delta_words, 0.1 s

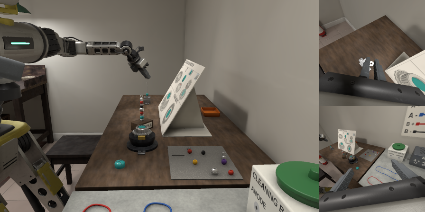R -199 33 287, 71 38 59, 67 -9 -74, 110. L -68 183 1292, 49 76 43, 67 0 -75, 12. Base. Camera 346, 0 27 96, 100 0 0

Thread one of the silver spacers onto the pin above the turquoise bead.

R right 0 L left 3 down 10 away 20 ccw 2 close 5 B500500500
